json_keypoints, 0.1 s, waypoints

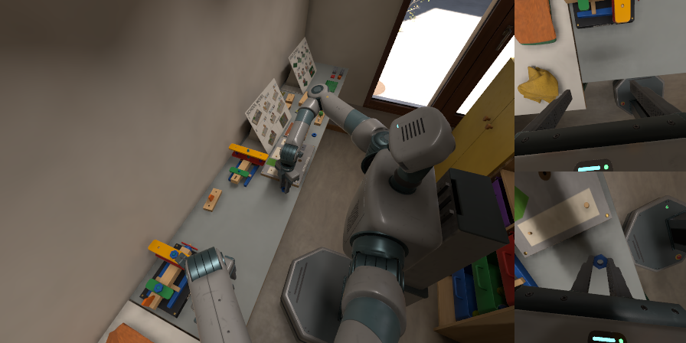R 414 -229 52, 0 0 -100, -83 56 0, 29. L 430 393 298, 0 0 -100, 0 -100 0, 128. Base. Camera 273 511 1052, 24 -60 -76, -93 -36 0
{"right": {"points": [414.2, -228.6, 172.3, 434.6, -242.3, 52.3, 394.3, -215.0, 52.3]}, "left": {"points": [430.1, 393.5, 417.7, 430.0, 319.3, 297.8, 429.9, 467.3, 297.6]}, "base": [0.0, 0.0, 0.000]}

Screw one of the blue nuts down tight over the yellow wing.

{"right": {"points": [469.6, -255.7, 220.9, 480.0, -257.0, 100.9, 459.2, -254.3, 100.9]}, "left": {"points": [430.1, 393.9, 417.5, 430.1, 319.8, 297.6, 430.0, 467.8, 297.5]}, "base": [0.0, -0.2, 0.000]}
